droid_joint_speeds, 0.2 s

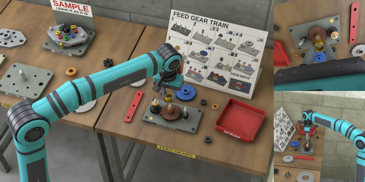R joints 39 5 92 0 84 -39, 566 -404 127, 0 0 -100, -1 100 0, 31. Camera -524 -809 1565, 57 29 -77, 36 -93 -8

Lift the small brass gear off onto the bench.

[-0.27, 0.09, -0.12, 0.00, 0.03, 0.27, 0.80]
